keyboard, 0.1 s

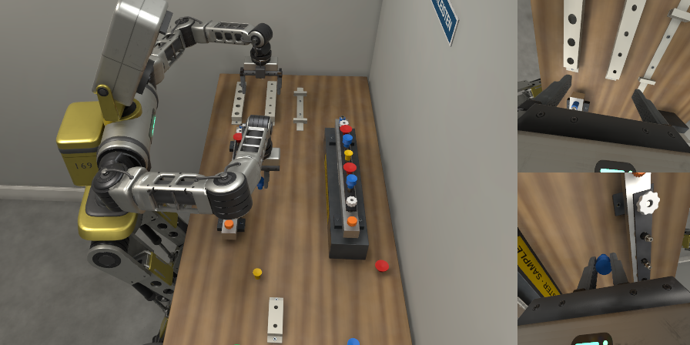R -12 1007 956, 0 100 0, -100 0 6, 23. L -6 981 1375, 0 100 0, 100 0 -6, 110. Base. Camera 1113, -1 71 70, 100 2 0

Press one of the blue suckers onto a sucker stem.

R> a10 r4 w20 x4
